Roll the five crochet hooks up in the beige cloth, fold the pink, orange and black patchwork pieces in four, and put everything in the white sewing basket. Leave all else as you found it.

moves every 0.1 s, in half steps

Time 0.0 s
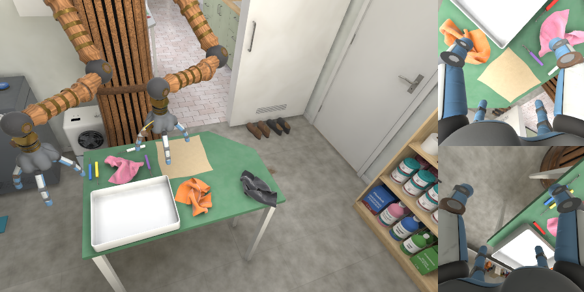C544 R355710402500600500594500533195t500390679i609500679m500609679r391500679e383644502 L458697449500600500406500467195t500610679i610500679m500390679r390500679e512632538

R499498502 L499498502
Li503500499r497500499
Li513500495r487500495
Li523500489r477500489
Li529500483r471500483
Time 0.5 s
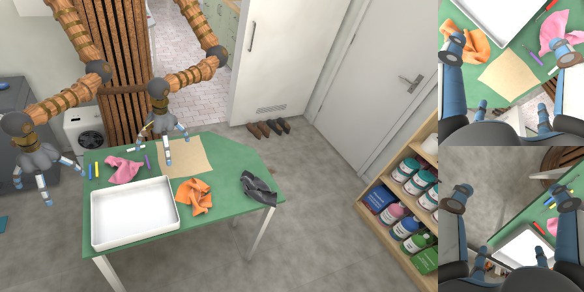C544 R355709402500600500594500533195t500390679i609500679m500609679r391500679e384644503 L458697449500600500406500467195t500610679i626500672m500390679r374500672e512632538

Li523500484r477500484
Li514500489r486500489
Li507500494r493500494
Li504500497
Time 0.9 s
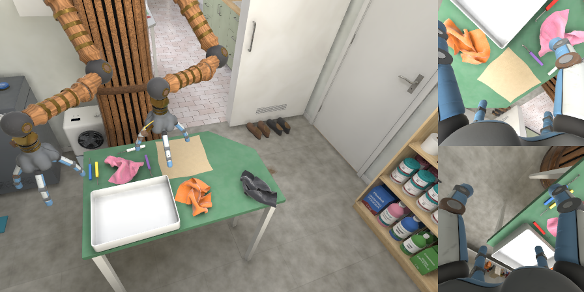C544 R355709402500600500594500533195t500390679i609500679m500609679r391500679e384644503 L458697449500600500406500467195t500610679i645500659m500390679r355500659e512632538

hold
Ri503500499r497500499 Lr499500499
Ri513500494r487500494
Ri523500489r477500489
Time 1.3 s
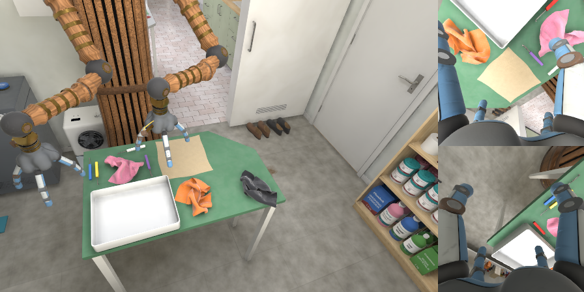C544 R355709402500600500594500533195t500390679i616500676m500609679r384500676e383644503 L458697449500600500406500467195t500610679i646500657m500390679r354500658e512632538

Ri526500486r474500486
Ri522500486r478500486
Ri516500488r484500488
hold
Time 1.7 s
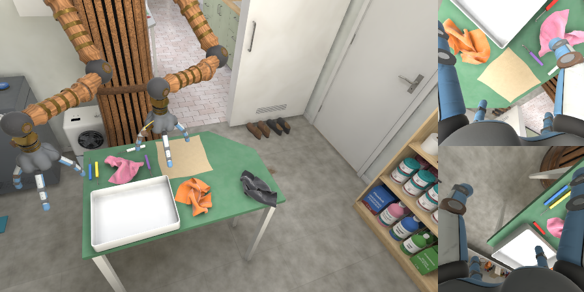C544 R355709402500600500594500533195t500390679i643500660m500609679r357500660e383644503 L458697449500600500406500467195t500610679i646500657m500390679r354500657e512632538

hold
Rt500501500 Lt500499500m500501500
R499500504t500506500m500494500 L497500503t500494500m500506500
R500502508t500511500m500489500 L493502504t500488500m500512500
R502504516t500512500m500489500 L489506507t500489500m500512500
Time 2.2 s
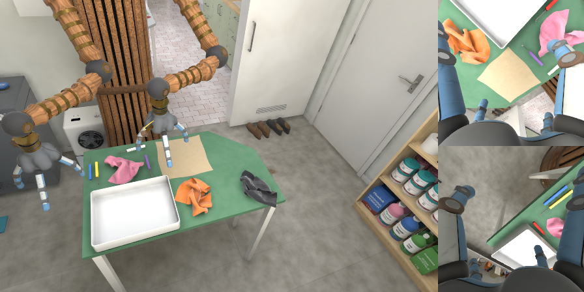C544 R355710403500600500594500533187t500396679i646500658m500603679r354500658e383645503 L457697449500600500406500467187t500603679i646500657m500397679r354500657e512632538

R504504522t500509500m500489500 L486508510t500491500m500511500
R504504524t500506500m500489500 L485508512t500494500m500511500
R505506526t500505500m500489500 L485510512500498500500t500495500m500511500
R507508525t500505500m500489500 L485510512t500495500m500511500
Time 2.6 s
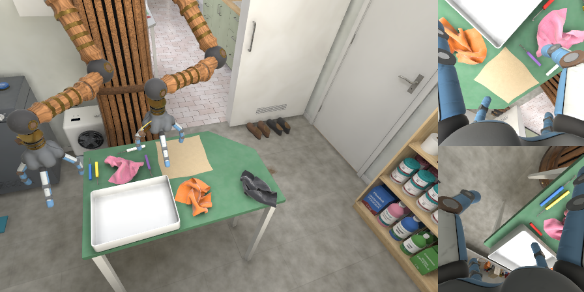C544 R356711407499600500594500533163t500407679i646500658m500590679r354500658e382647509 L454700451500600500406500466162t500593679i646500657m500411679r354500657e510634539

R507508525t500507500m500489500 L485510512t500493500m500511500
R507506525t500507500m500489500 L485510512t500492500m500511500
R505506526t500508500m500489500e503504518 L485510512t500492500m500511500
R505506526t500508500m500489500e503502518 L484510510t500492500m500512500
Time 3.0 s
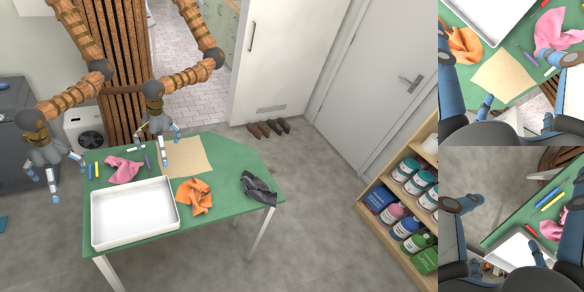C544 R358713412499600500594501533144t500414679i646500658m500578679r354500658e382649514 L452702453500600500406500466144t500585679i646500657m500422679r354500657e509636541

R505506526t500508500m500489500e501504518 L484510510499498498500t500492500m500512500
R505506526t500508500m500488500e499504519 L485510512t500492500m500512500
R507506525t500508500m500488500e499504519 L483510513t500492500m500512500
R507506525500498500500t500508500m500488500e499502519 L485510512t500492500m500512500
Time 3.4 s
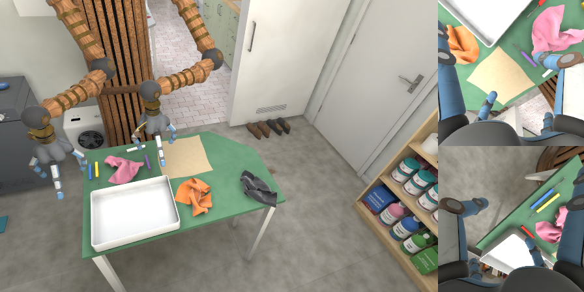C544 R359714418500600500594500533118t500425679i646500658m500563679r354500658e381650520 L448705456500600500406501465117t500574679i646500657m500438679r354500657e507637541

R505506526t500509500m500487500 L485510512t500490500m500512500
R505506526t500511500m500487500 L485510512500498500500t500489500m500513500
R505508526t500512499m500487496 L483510513t500488500m500513496
R505508526t500512500m500487491 L485510512t500488500m500513491e496504501
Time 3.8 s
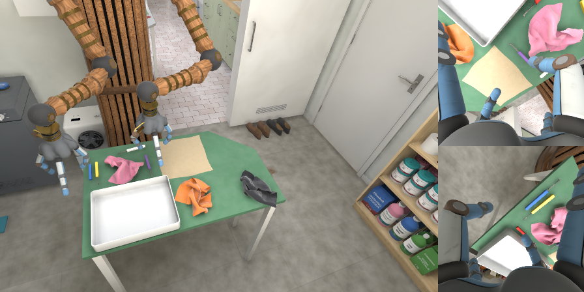C544 R361716423499600499594501534090t500438679i646500658m500548679r354500658e381651526 L445707458500600500407500464089t500561679i646500657m500452679r354500657e505639543

R505506526t500512500m500489490 L484510510t500487500m500511488e498502501
R505506526t500512500m500494493 L484510510498498501500t500487498m500512487e494504502
R507506525t500512495 L483510513t500487493m500511492
R507506525t500513490 L485510512t500488489m500511496
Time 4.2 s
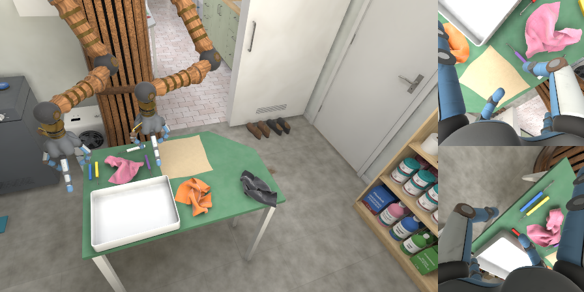C544 R363718428500600499594501534065t500453678i646500658m500538669r354500658e381651531 L442710460500600500407500463058t500545677i646500657m500468664r354500657e504640544

R505506526t500504499m500495497 L484510510t500490488m500507499
R505506526t500510500i497500503m500484492r503500503 L484510510t500488490m500506499
R507506525t500502496i500500499m500501500r500500499 L483510513t500490494
R507506525t500507494i499500501m500496499r501500501 L485510512500498500500t500492497m500503500
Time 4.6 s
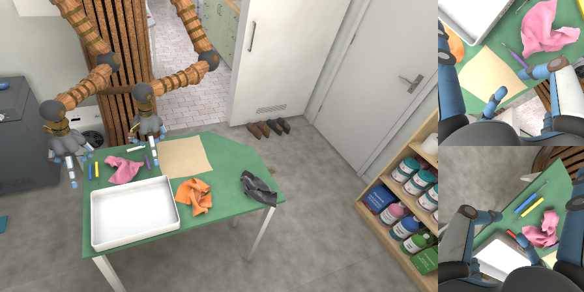C544 R364719433500600499594501534047t500462675i645500659m500529664r355500659e382650537 L439712462500600500407500463037t500532664i646500657m500475663r354500657e503642545

R507506525t500498495i502500498m500509504r498500498 L485510512t500495499
R505506526t500498498 L485510512t500496500
R505506526502498499500m500506502 L485510512t500496500
R505506526i502500498r498500498 L484510510t500500498i498500501m500507496r502500502
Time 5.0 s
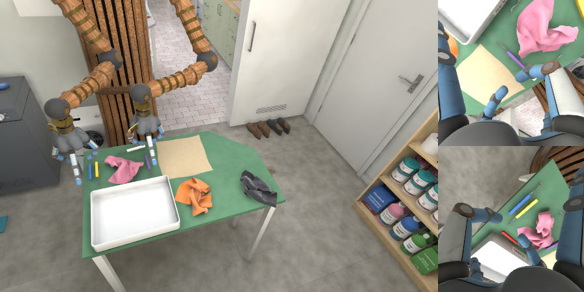C544 R365720438500600500594501534053t500463668i644500660m500536668r356500660e384650542 L436715464500600500407500463028t500525663i646500657m500477663r354500657e501643546

R506508523 L484510510500498500500t500498500i499500500m500500499r500500501
R506508523i504500496r496500496 L484512510i500500499m500499500
R503510520 L486514510e497502497
R502512516 L490518509
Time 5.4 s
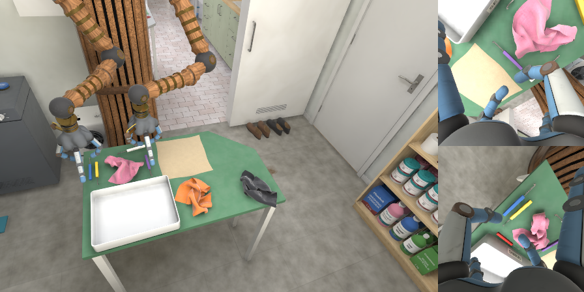C544 R367723443500600500594500535055t500462668i643500660m500537668r357500660e385649546 L433718467500600500408500462025t500523663i645500658m500478662r355500658e499644547

R501514512 L492522508i501500500m500499501r499500499
R501516510i504500496r496500496 L493522506i500500501
R500516508 L493522506i500500501
R500516508r497500497e513492501 L493524506r498500498
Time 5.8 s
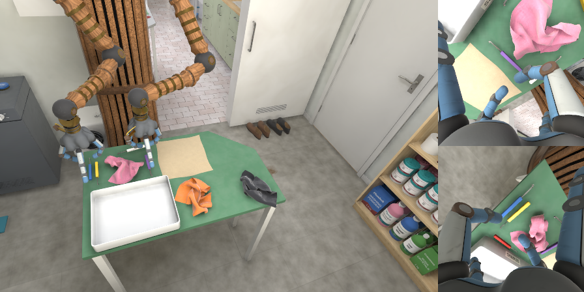C544 R368726445500600500594500535055t500462668i643500660m500537668r357500660e385648548 L432723468500600500408500462026t500523663i646500657m500477663r356500659e498646548

R500516508e520488499 L493524506
R500518508e522488498 L495524505
R500518508e520488499 L493522506i501500499
R500516508r497500497e512492499 L494522508
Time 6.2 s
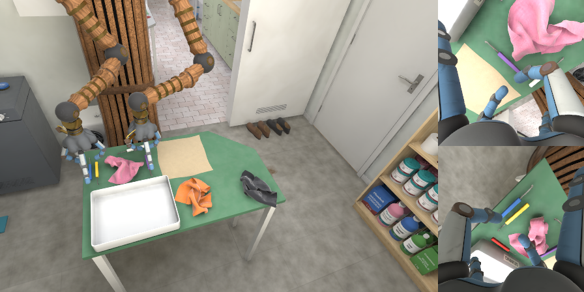C544 R368730447500600500594500535055t500462668i643500660m500537668r358500661e390646548 L431728469500600500408500462026t500523663i645500659m500477663r356500659e497646549

R498516509 L494524508
R498516509 L493522506
R500514508r497500497 L495520503
R500510506 L495514503
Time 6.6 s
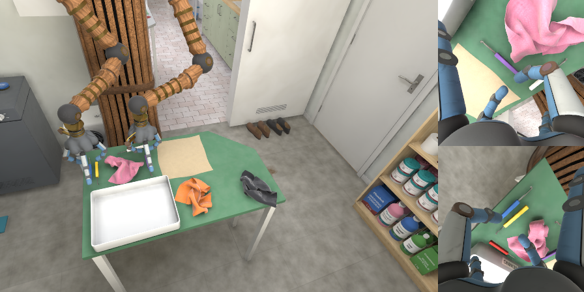C544 R368733448500600500594500535055t500462668i643500660m500537668r359500662e390645548 L430733470500600500408500462026t500523663i645500659m500477663r356500659e495647550

R499506504r497500497 L497508503
Rr497500497 L499504502
Rr497500497
Rr497500497
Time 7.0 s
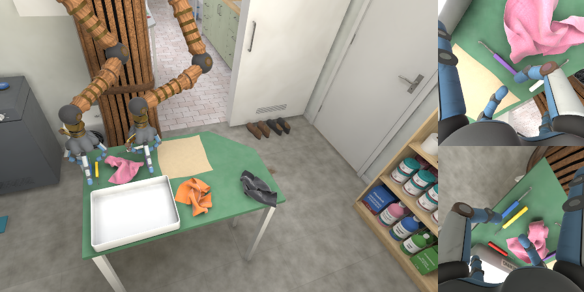C544 R369735449500600500594500535055t500462668i643500660m500537668r361500664e390645549 L430735470500600500408500462026t500523663i645500659m500477663r356500659e495648550

Rr497500497
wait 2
L497498503
R497498503r494500495 L497496503
hold
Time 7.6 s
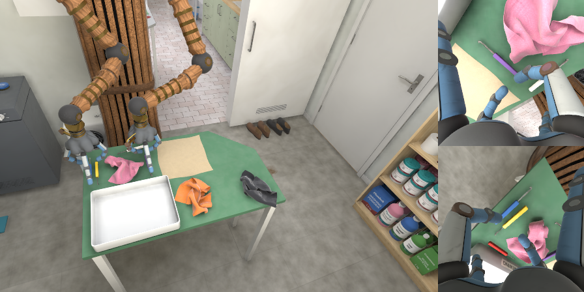C544 R368735449500600500594500535055t500462668i643500660m500537668r363500665e390645549 L430735470500600500408500462026t500523663i645500659m500477663r356500659e495648550

hold
R498500501r495500496
Rr495500496
R498502501t500502498i503500497m500499500r494500494 L497502503
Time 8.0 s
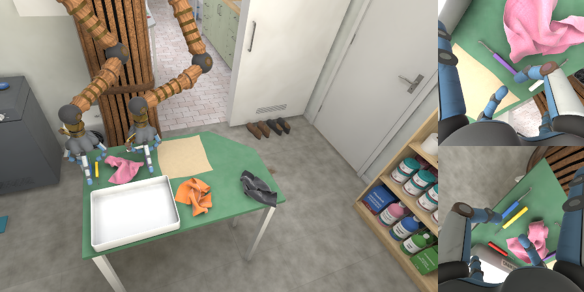C544 R368735449500600500594500535055t500462668i643500660m500537668r359500662e390645549 L430735470500600500408500462026t500523663i645500659m500477663r356500659e495648550

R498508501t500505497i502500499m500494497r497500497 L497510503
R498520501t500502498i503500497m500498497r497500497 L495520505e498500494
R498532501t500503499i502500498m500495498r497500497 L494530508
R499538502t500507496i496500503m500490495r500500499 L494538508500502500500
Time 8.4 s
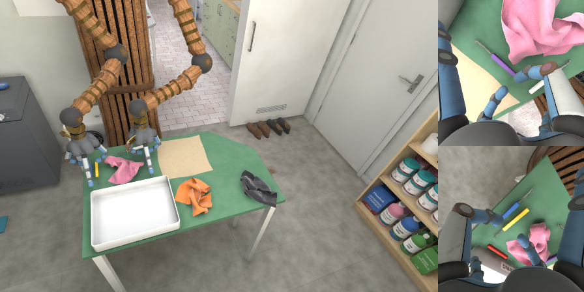C544 R369739449500600501594500535048t500466666i645500658m500534665r359500662e389646548 L429739471500600500408500462026t500523663i645500659m500477663r356500659e494648550

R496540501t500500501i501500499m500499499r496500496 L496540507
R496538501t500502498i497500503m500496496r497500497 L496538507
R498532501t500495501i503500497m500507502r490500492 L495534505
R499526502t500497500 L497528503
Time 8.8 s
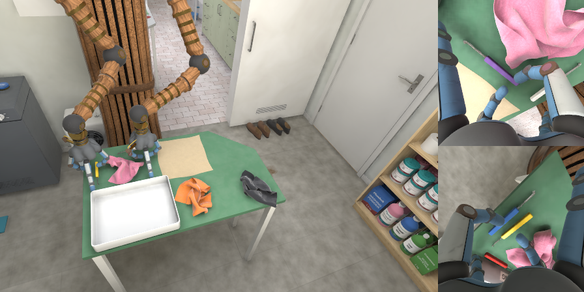C544 R368747449500600501594500535041t500468664i644500659m500529662r361500664e387648547 L429747472500600500407500463026t500523663i645500659m500477663r356500659e491650550

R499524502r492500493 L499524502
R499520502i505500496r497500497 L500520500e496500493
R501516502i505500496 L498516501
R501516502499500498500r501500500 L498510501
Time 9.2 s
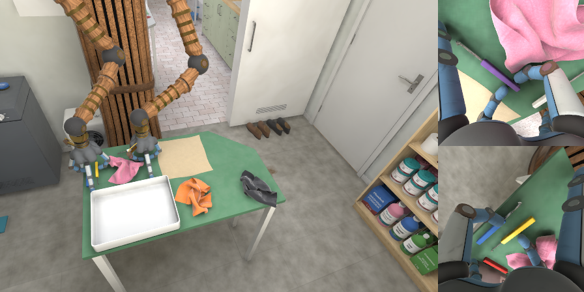C544 R368751448499600500594501535047t500468661i643500660m500535665r354500657e386648546 L429753472500600500407500463026t500523663i645500659m500477663r356500659e490650550

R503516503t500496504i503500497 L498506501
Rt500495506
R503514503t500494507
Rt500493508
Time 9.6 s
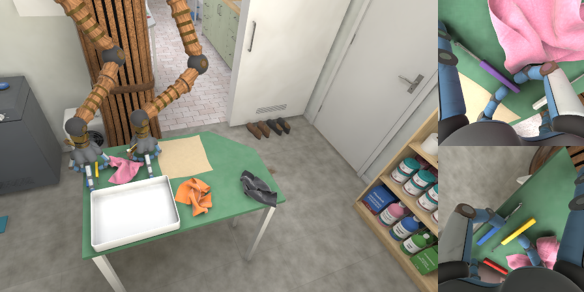C544 R368751448498600499594502535046t500469660i646500658m500535665r355500657e386648546 L429753472500600500407500463025t500522663i645500659m500478662r356500659e490650550

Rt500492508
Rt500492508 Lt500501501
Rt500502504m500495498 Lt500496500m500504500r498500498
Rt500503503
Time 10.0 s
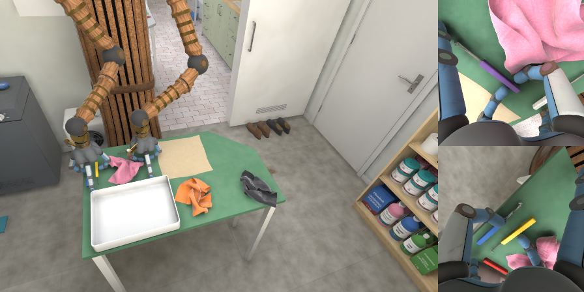C544 R368751448498600499594502535047t500468660i646500657m500535665r354500657e386648546 L429753472500600500407500463025t500522663i645500659m500478662r356500659e490650550

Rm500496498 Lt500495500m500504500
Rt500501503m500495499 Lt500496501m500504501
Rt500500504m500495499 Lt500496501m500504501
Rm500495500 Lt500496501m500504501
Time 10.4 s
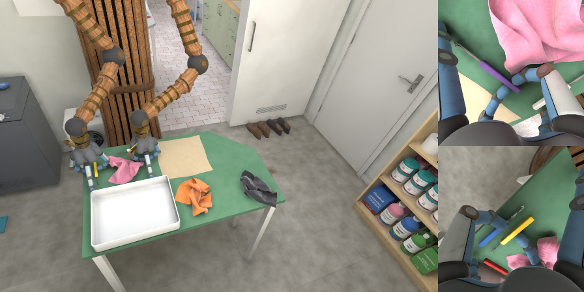C544 R368752448498600499594502535034t500475658i646500657m500528663r354500657e386648546 L429753472500600500407500463012t500515662i645500659m500484662r357500660e490650550

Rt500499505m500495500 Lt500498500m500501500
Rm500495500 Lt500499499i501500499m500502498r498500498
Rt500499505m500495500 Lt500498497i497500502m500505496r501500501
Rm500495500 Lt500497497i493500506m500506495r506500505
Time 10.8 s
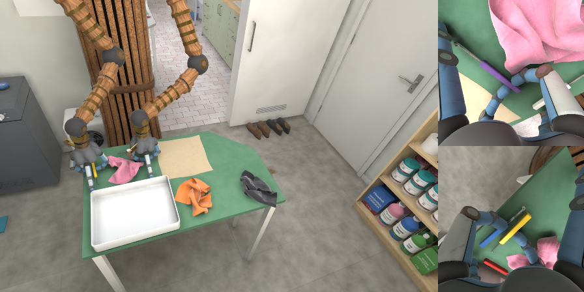C544 R368752448499600499594501535026t500477658i646500657m500523663r354500657e385648546 L429753472500600500407500463010t500514662i643500660m500485662r358500661e490650550

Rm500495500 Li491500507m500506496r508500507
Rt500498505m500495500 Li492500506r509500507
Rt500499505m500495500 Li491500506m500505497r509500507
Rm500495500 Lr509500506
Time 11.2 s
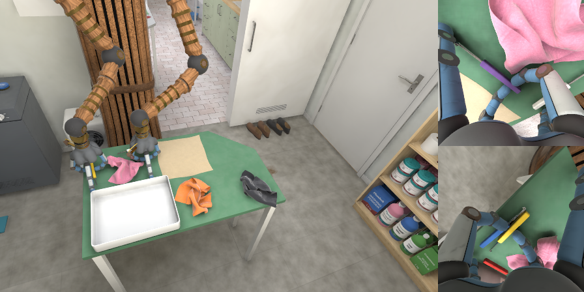C544 R368752448499600499594501535020t500478658i646500657m500518663r354500657e385648546 L429753472500600500407500463009t500514662i638500665m500485661r362500664e490650550

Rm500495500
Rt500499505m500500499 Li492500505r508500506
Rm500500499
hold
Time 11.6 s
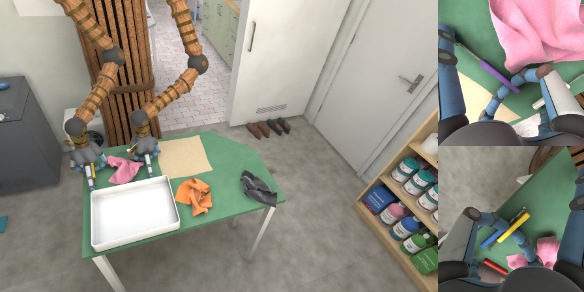C544 R368752448499600499594501535017t500480658i646500657m500517664r354500657e385648546 L429753472500600500407500463009t500514662i636500666m500485661r363500666e490650550

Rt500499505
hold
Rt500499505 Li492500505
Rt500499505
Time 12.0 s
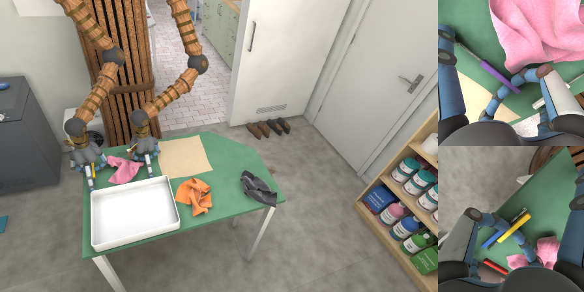C544 R368752448499600499594501535017t500481658i646500657m500517664r354500657e385648546 L429753472500600500407500463009t500514662i636500666m500485661r364500666e490650550

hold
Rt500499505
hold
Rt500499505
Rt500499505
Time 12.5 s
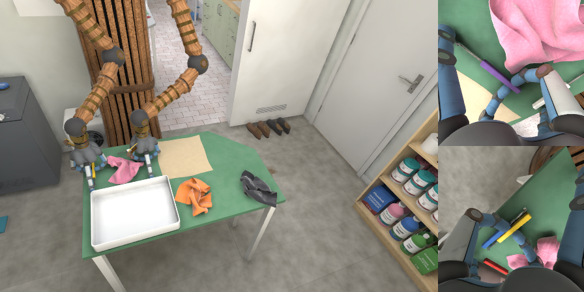C544 R368752448499600499594501535016t500482658i646500657m500518664r354500657e385648546 L429753472500600500407500463009t500514662i635500666m500485661r364500666e490650550

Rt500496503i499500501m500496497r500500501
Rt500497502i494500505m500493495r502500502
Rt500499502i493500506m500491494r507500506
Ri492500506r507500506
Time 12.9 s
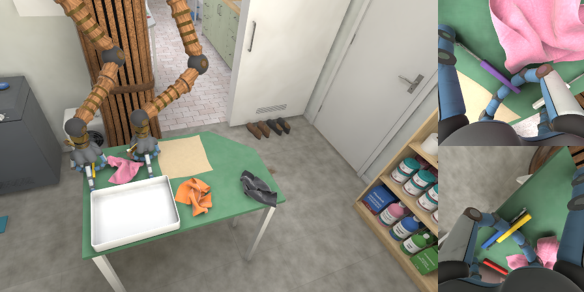C544 R368752448499600499594501535016t500481657i641500662m500516663r358500661e385648546 L429753472500600500407500463009t500514662i635500666m500485661r364500666e490650550

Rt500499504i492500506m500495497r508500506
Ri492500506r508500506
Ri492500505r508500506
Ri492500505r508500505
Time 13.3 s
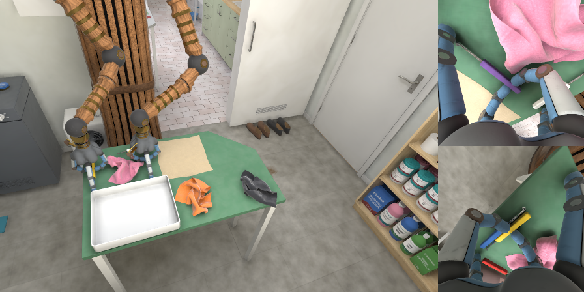C544 R369752448499600500594501535011t500483656i632500668m500514662r367500667e386648546 L429753472500600500407500463009t500514662i635500666m500485661r364500666e490650550

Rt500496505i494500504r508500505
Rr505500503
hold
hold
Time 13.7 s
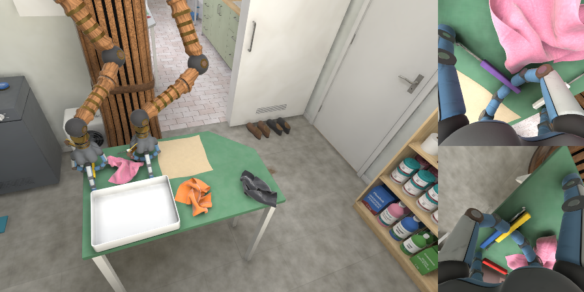C544 R369752448499600500594501535011t500483656i630500670m500514662r370500670e386648546 L429753472500600500407500463009t500514662i635500666m500485661r364500666e490650550

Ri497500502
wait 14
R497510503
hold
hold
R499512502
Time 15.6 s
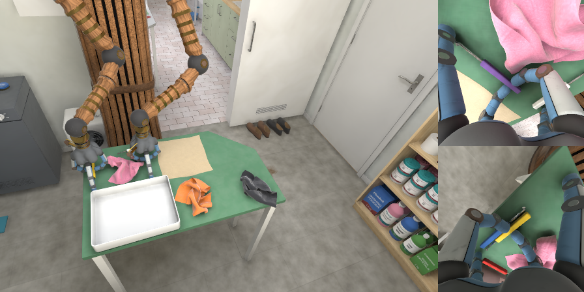C544 R369752448499600500594501535011t500483656i630500670m500514662r370500670e386648546 L429753472500600500407500463009t500514662i635500666m500485661r364500666e490650550

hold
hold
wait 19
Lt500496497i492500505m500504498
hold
